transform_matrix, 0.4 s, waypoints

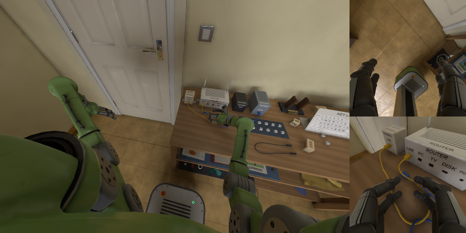R 665 -127 42, 61 55 -58, 67 -74 0, 26, tips 18 -21 146, 18 21 147, -18 21 147, -18 -21 146. L 367 509 163, 7 0 -100, 70 -71 5, 126, tips 18 74 147, 18 -74 147, -18 -74 147, -18 74 147. Base. Camera 105 18 705, 58 14 -80, 23 -97 0
right matrix: 0.426 0.672 0.606 0.665 0.387 -0.740 0.549 -0.127 0.818 0.001 -0.576 0.042; gripper: 0.026; thumb: 0.018 -0.021 0.146; index: 0.018 0.021 0.147; middle: -0.018 0.021 0.147; ring: -0.018 -0.021 0.146
left matrix: 0.709 0.701 0.075 0.367 0.703 -0.711 0.000 0.509 0.053 0.053 -0.997 0.163; gripper: 0.126; thumb: 0.018 0.074 0.147; index: 0.018 -0.074 0.147; middle: -0.018 -0.074 0.147; ring: -0.018 0.074 0.147
base: 0.000 0.000 0.000

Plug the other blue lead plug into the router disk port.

right matrix: 0.419 0.689 0.592 0.627 0.398 -0.725 0.562 -0.110 0.816 0.000 -0.578 0.028; middle: -0.018 0.022 0.147; ring: -0.018 -0.022 0.146
